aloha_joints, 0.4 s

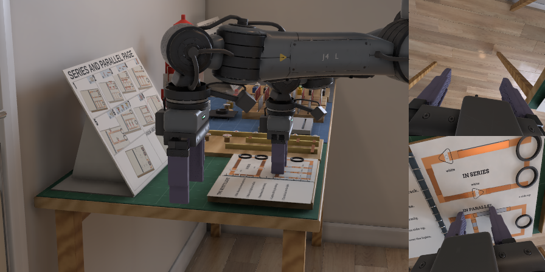R joints -6 4 -33 87 9 -81 24, 331 -80 33, 0 -3 -100, -1 -100 3, 46. L joints 5 2 24 91 0 -97 -24, 429 419 146, 0 0 -100, 0 -100 0, 94. Torso joints 716. Base. Camera 214 1330 466, 20 -95 -25, -98 -20 0
[0.088, 0.039, 0.417, 1.596, 0.000, -1.692, -0.419, 1.00, -0.104, 0.068, -0.571, 1.517, 0.163, -1.409, 0.427, 0.49, 0.716, 0.000, 0.000, 0.000]

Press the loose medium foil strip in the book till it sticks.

[0.088, 0.039, 0.417, 1.596, 0.000, -1.692, -0.419, 1.00, -0.102, 0.070, -0.575, 1.523, 0.166, -1.418, 0.428, 0.49, 0.716, 0.000, 0.000, 0.000]
